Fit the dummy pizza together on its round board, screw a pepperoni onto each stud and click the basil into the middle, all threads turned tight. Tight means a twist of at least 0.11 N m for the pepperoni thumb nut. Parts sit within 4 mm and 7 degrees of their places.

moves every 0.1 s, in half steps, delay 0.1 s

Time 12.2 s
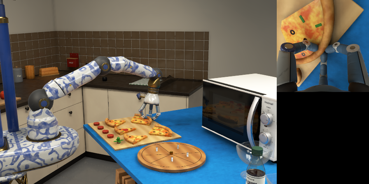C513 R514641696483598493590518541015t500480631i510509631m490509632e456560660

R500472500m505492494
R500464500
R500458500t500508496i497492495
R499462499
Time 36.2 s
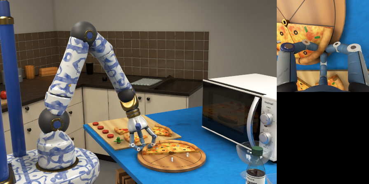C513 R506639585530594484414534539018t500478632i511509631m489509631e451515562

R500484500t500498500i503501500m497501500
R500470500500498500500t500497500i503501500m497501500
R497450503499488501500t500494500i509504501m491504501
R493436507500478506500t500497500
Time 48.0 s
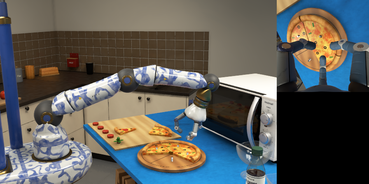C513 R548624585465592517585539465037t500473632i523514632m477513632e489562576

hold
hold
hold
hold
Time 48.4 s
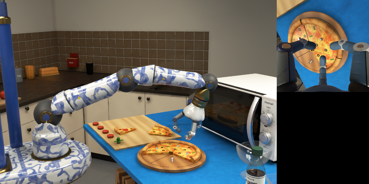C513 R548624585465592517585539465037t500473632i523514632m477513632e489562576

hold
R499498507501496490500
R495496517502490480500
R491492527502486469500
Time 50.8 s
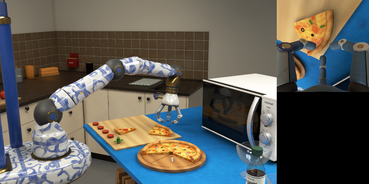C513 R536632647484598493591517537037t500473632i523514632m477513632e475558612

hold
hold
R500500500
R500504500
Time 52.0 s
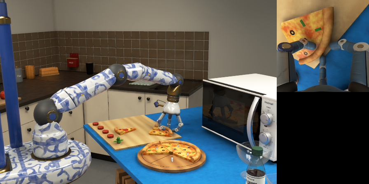C513 R536641647483598494590517541037t500473632i523514632m477513632e477563612

R500502500t500503501i498498500m502499500
Rt500505500i496497500m504498500
hold
Rt500503501i496498500m504498500
Rt500502501i496498500m504498500
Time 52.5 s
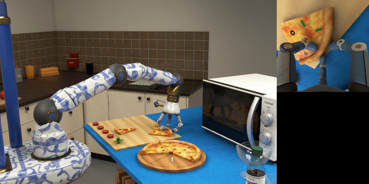C513 R536641647483598494590517541029t500478631i519511632m480512632e477563612

Rt500502501i496498500m504498500
Rt500503501i496498500m504498500
Rt500503501i496498500m504498500
Rt500498501i501500500m504497500
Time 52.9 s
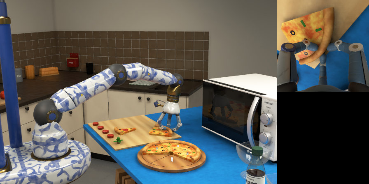C513 R536641647483598495590517541022t500479632i516509633m484510632e477562612

Rt500501499i497497497m503498497
Rt500504498i493495495m506495495
Rt500507497i490494493m508494493
hold
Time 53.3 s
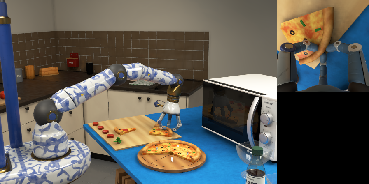C513 R536641647483598495590517541018t500480630i512509631m487509632e477563612

R500496500t500507498i492493494m508493494
R500488500i494492495m506492494
R500476500
R500466500
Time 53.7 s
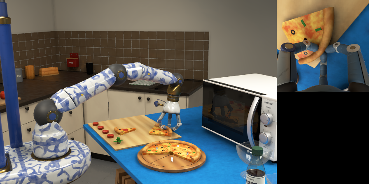C513 R536639647483598494590517541016t500480631i510509631m489509631e477562612

R501460499
R501460499t500509495i497492495m504493495
R500472500
hold
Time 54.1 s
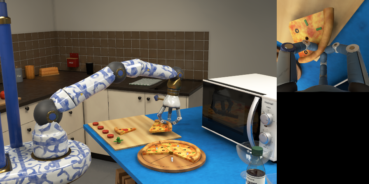C513 R536631647484599495590517541015t500479633i509508631m490508630e476560611

Rt500509495i498491496m503492496
hold
R499496499500502500500
R499484499499514499500i499491497m502492497
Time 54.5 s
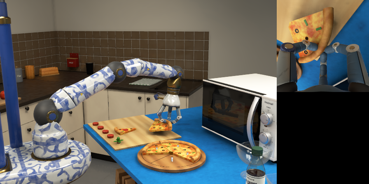C513 R536631647484598495590517541015t500479633i509508631m490508631e476560611

R498470493496528499500
R498462465497540497500
R497462431500550494500
R496470400504556493500t500510494i500491497m500492497
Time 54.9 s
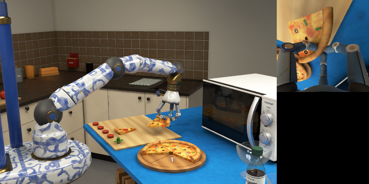C513 R536625640485599497598516514015t500479633i510508631m490508631e473550607

R496480386507556493500
R494486381508554494500
R493488380508554497500
R491490379510556498500
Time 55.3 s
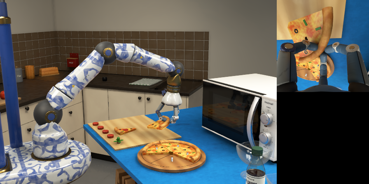C513 R535621616490599508596512475015t500479633i510508631m490508631e466534593

R493492380508556500500
R493494380510554501500
R494498381511554503500
R493502380510554504500
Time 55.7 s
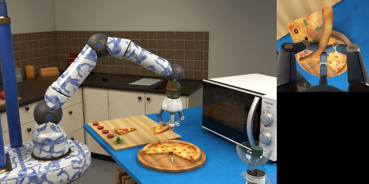C513 R534620594494598518581515443015t500479633i510508631m490508631e463528584

R493506380511554505500
R491508381513554507500
R493510380512554508500
R493510383513552510500t500510493m499492497
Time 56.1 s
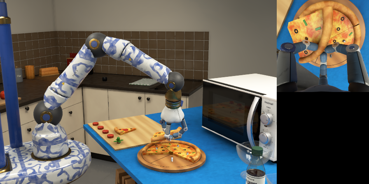C513 R533622569499596528551524418015t500479633i510508631m490508631e462527573

R493514386514552511500e523520453
R493528403513552512500
R497538425510550512500
R498540459506540511500
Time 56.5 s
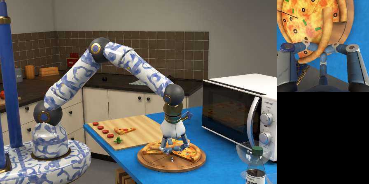C513 R532626547504593537514536408015t500479632i509508631m490508631e467531563

R500532486502528510500
R500518500500514506500
hold
hold
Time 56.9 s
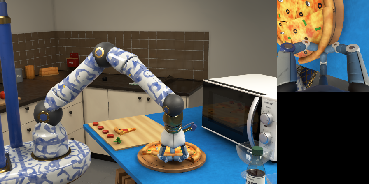C513 R532632543505592538496538408015t500479632i509508631m490508631e471535560

hold
hold
hold
R499504501492500500500
R500508503486502500500
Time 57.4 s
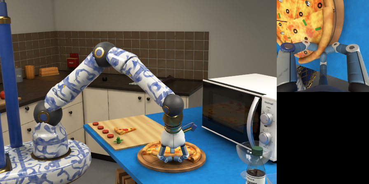C513 R532633543505593536496536407015t500479632i509508631m490508631e470534561

R500508503
R500506500
R500508497
R500510500
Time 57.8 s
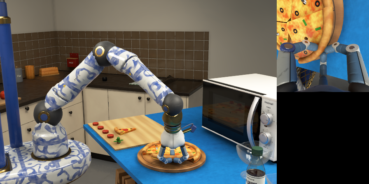C513 R532634543505595532495532405015t500479632i509508631m490507631e470534563

R500512500
R499514499
R500516500
R500514500501500499500
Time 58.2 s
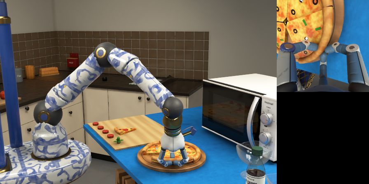C513 R532638543505595532495532405015t500479632i509508631m490507631e472535562

R500510500504500498500
R500508500
R500506500
hold
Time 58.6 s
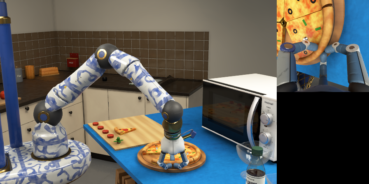C513 R532640543505594534495534406015t500479632i510508631m490507631e472536561

hold
Rt500506497i500497499m500497499
R500498500t500501500i500500501m501500500
R500496500t500499500i501500500m499500500
R500494500t500498500i502500500m498500500
